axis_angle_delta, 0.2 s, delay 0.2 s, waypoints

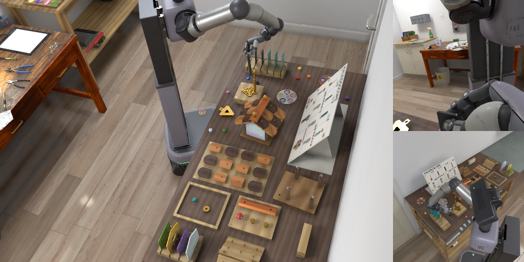R 344 -242 183, -42 -72 -55, -87 50 0, 0, tips 12 34 104, 19 46 105, 5 45 105, -9 35 48. Base. Camera 47 -1774 1527, -2 64 -77, 98 -14 -13

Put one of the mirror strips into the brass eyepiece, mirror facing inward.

position: -0.1 -0.1 0.0; rotation: 0.93 -0.32 -0.19 0.1; thumb: 0.1 1.1 -0.5; index: -0.1 -0.5 -0.2; middle: 0.0 -0.6 -0.3; ring: 0.0 -0.2 0.2
base: -1.0 -1.9 -0.2
